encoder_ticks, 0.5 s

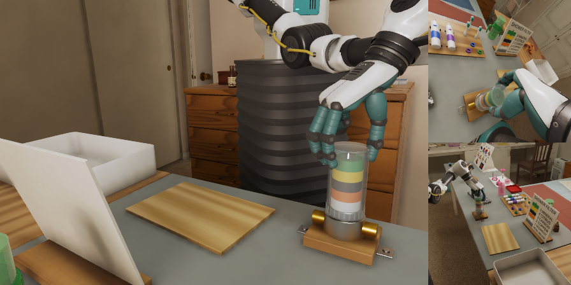R joints 50 -10 45 -44 -102 98, 588 -235 144, 0 0 -100, -10 -99 0, 51, tips 16 12 124, 25 77 126, 6 78 126, -10 43 56, -22 42 51. Torso joints 406. Camera 964 -537 296, -93 24 -27, 26 96 -5
2611,1929,2562,1551,893,3163,51,16,12,124,25,77,126,6,78,126,-10,43,56,-22,42,51,406

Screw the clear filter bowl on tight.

2474,1925,2816,1564,1039,2762,66,15,7,124,23,89,125,6,88,125,-10,41,60,-22,40,56,406
